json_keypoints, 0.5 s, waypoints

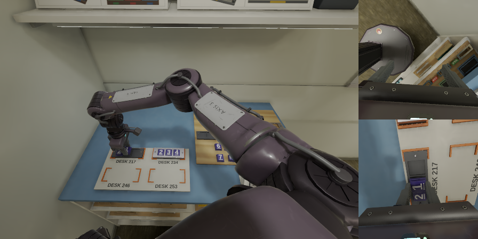R 568 -49 51, 0 0 -100, -81 58 0, 32. L 240 122 30, 7 9 -99, 99 7 7, 110. Base. Head -34 46. Camera 120 -45 641, 57 -39 -72, -57 -82 0
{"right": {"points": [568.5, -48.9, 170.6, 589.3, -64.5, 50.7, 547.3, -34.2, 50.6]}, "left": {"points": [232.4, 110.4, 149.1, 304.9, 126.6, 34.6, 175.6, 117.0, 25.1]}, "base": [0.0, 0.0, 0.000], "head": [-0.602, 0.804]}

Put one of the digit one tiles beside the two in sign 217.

{"right": {"points": [569.3, -48.5, 153.2, 577.2, -54.7, 33.2, 561.0, -43.0, 33.2]}, "left": {"points": [232.5, 110.3, 149.0, 305.0, 126.6, 34.5, 175.7, 117.0, 25.1]}}
